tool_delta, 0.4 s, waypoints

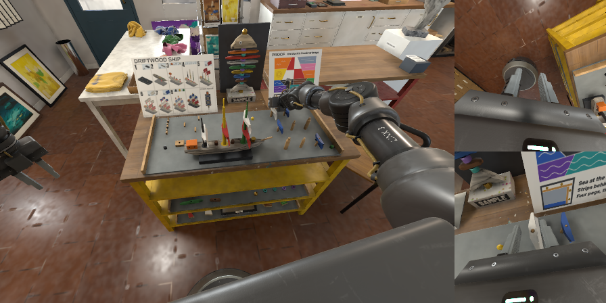R 246 557 798, -10 65 76, 99 1 13, 39. L -530 453 275, 11 99 -8, 55 0 84, 35. Base. Camera 1454, 0 76 65, 100 0 0

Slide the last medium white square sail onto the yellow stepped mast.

R485502514 L500500500 B500500500
